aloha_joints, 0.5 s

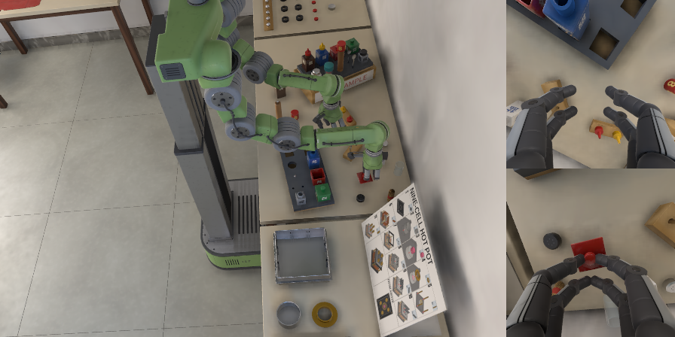R joints 1 10 36 45 143 112 57, 569 -211 62, 1 -1 -100, 8 100 -1, 12, tips 18 -14 147, 18 14 146, -18 6 144, -18 -6 144. L joints -31 -14 58 57 45 -127 24, 437 -11 109, 0 0 -100, -62 79 0, 42, tips 18 29 147, 18 -29 147, -18 -29 147, -18 29 147. Torso joints 808. Base. Camera 268 -1223 1612, -8 57 -82, 99 -2 -11
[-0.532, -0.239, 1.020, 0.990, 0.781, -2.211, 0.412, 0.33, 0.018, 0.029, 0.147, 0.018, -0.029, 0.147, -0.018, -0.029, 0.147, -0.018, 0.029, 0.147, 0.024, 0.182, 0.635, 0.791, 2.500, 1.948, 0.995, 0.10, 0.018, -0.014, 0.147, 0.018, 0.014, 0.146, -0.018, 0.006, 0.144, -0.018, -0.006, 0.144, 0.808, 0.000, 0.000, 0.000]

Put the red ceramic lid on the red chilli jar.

[-0.532, -0.236, 1.017, 0.989, 0.780, -2.210, 0.410, 0.34, 0.018, 0.029, 0.147, 0.018, -0.030, 0.147, -0.018, -0.028, 0.147, -0.018, 0.028, 0.147, 0.005, -0.358, 0.972, 1.176, 2.334, 2.240, 0.872, 0.00, 0.018, -0.006, 0.143, 0.018, 0.001, 0.141, -0.018, 0.000, 0.142, -0.018, 0.000, 0.141, 0.808, 0.000, 0.000, 0.000]
